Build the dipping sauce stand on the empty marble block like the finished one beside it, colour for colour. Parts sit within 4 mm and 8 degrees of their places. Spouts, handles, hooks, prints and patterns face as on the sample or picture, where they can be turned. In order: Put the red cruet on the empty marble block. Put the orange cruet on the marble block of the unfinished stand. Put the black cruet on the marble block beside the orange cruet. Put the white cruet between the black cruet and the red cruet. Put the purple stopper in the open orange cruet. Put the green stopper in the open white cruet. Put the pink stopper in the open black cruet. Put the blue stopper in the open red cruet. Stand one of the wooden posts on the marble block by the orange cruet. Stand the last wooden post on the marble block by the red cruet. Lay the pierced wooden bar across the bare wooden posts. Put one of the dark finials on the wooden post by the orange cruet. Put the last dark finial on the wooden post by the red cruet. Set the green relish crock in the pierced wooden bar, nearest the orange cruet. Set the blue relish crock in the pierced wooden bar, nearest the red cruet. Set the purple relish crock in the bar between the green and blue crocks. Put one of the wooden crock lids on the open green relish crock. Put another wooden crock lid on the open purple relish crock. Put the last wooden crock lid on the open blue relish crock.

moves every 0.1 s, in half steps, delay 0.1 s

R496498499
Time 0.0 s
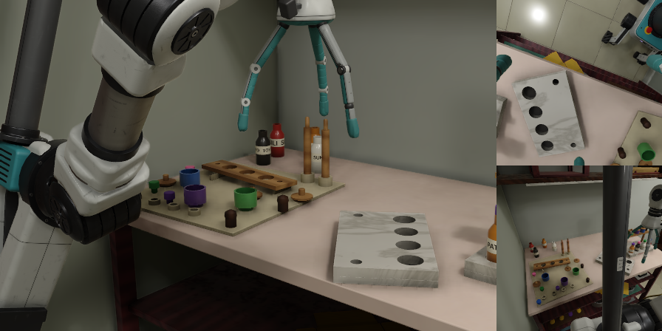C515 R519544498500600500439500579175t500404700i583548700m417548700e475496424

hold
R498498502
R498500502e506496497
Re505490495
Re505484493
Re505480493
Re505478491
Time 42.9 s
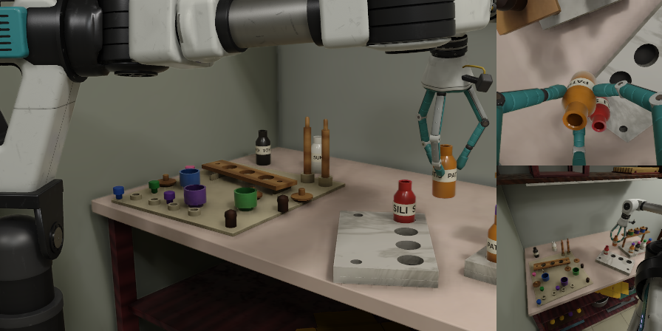C515 R581573534505599515400506498036t500476699i521512699m479512699e539499441

R423508381500452502500e427504397
R423510381501452504500e419506396
R423516383502452502500e416508406
R426522389502454502500e415516412
R439532411502460502500i484491494
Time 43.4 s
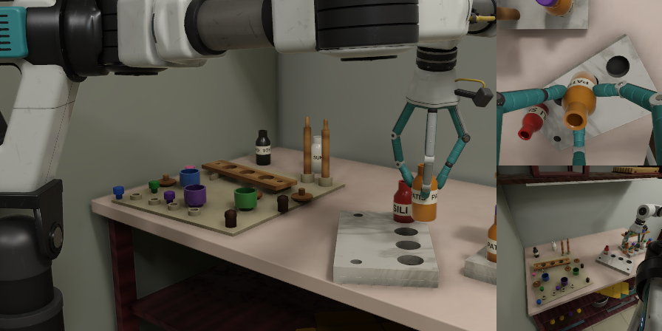C515 R567576511499599517406505466036t500476699i521512699m479512699e523499420

R458542438502466502500
R476550467500474502500
R490550486500480502500
R496536497500488500500
R498520500
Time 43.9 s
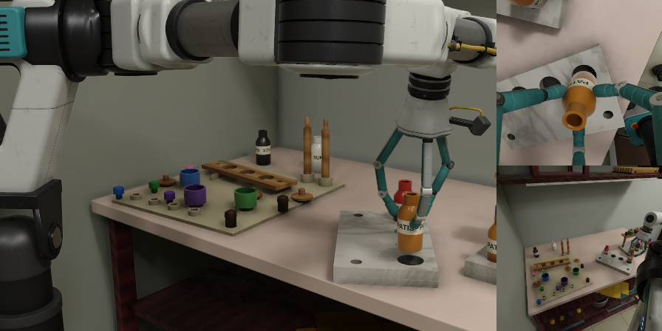C515 R561585503495598517413505450036t500476699i521512699m478512699e517502415

hold
hold
hold
Ri485490495m516492496
hold
hold
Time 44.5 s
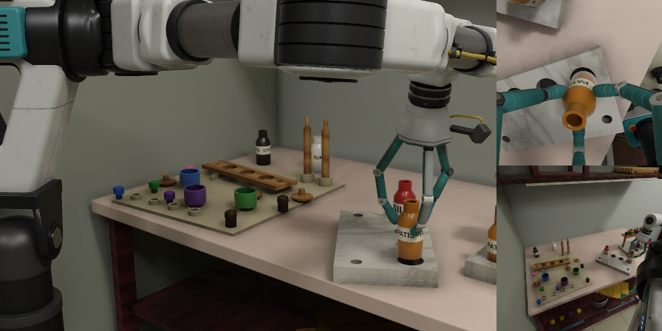C515 R561587502495598517414505449036t500476699i521512699m478512699e517503414

R499496504
R499498506
hold
R499498504
hold
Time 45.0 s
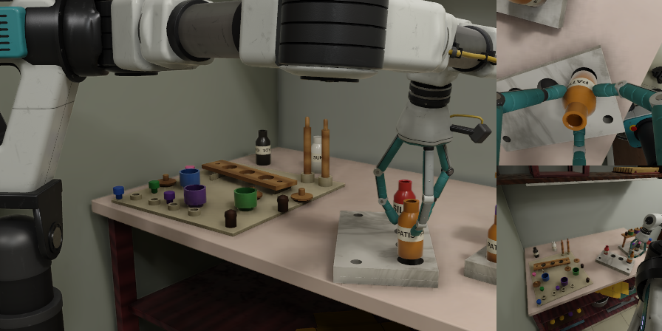C515 R562587503495598517414505449036t500476699i521512699m479512700e517503415

hold
R500500500
R500504500502502502500m515490495
R500508500
R500510500e505518505
R500510502
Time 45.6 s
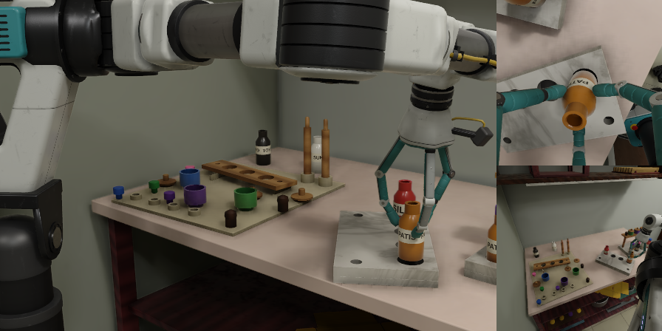C515 R562588503494598518414504450036t500476699i521512699m478512700e517504415

R498510502
R498512502
R498516502
R498518502
R498518502
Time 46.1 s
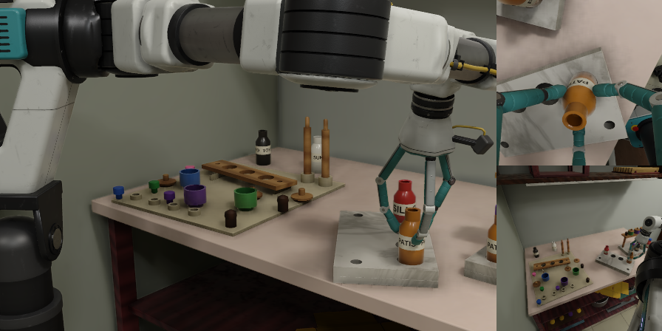C515 R562591503494598518414505450036t500476699i521512699m478512700e517505415

R498512502
R498506502
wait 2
Rt500508498i489493496m512493496
Rt500503499i496498499m504498499
Rt500499500i501500500m499500500
Rt500499500i501501500m499501500
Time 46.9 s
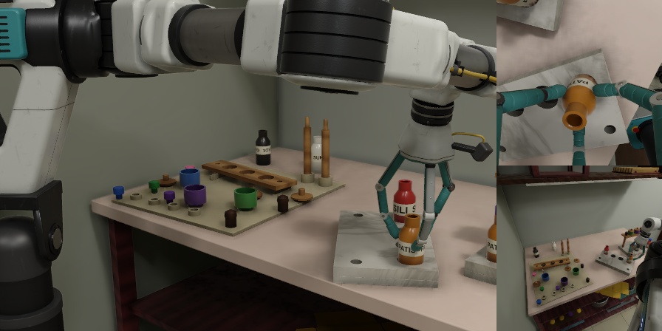C515 R562593503494598518414505450040t500474699i523513699m477513700e518506415

Rt500498500i501501500m498501500
Rt500498500i502501500m498501500
Rt500495500i505502500m495503500
Rt500495500i504502500
Rt500496500i503502500
hold
R498494502
R498476502t500499500
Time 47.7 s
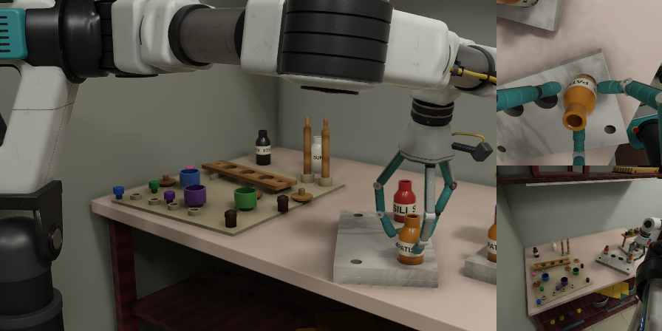C515 R562593503494598518414504450052t500468699i528516699m472516700e518506415

R498452502
R498420502e498484498
R495400503e498476500
R492404517e505478505
R485424534500498500500e518482517
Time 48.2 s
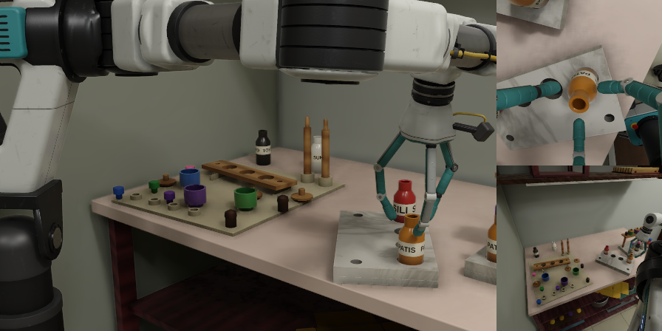C515 R562581503495598518414505450052t500467699i528516699m472516700e517502415

R477448564502496498500e532490529
R472466587504492499500e547498541
R465476612505490497500e563502559
R458480630505490497500t500497501i503502501m497502500e573502572
R455482641505490495500t500496501i504502501e578504583
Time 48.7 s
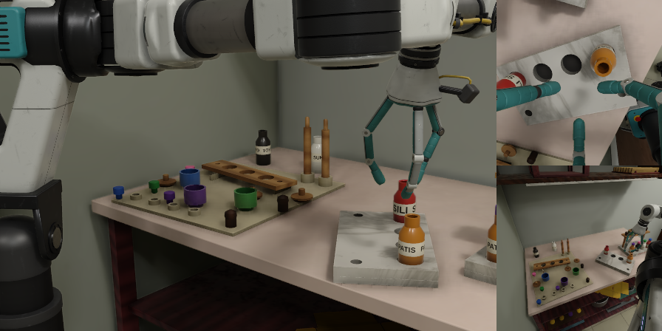C515 R558573515495598520415506447053t500467699i528516699m472516700e523500420

R452484647507490495500t500497500i503502500e578506593
R452484647507488495500e577508601
R452486647507488495500e574510607
R452486647507488495500e571512617
R452488647507488495500e564512620
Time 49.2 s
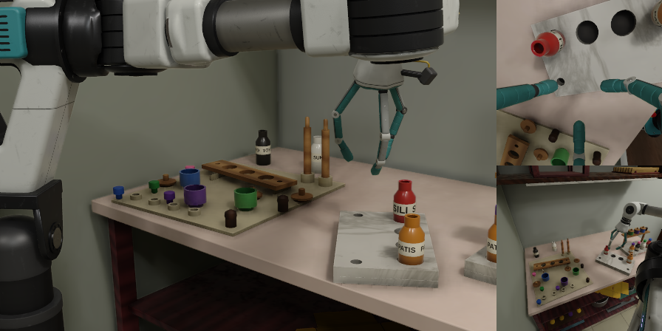C515 R550570542497597523420511441060t500464699i531518699m469518700e538501438

R452488647507490495500e559516629
R452488645507490495500e551516630
R450488645507490495500e544520637
R452486645507488495500
R450488645507488495500
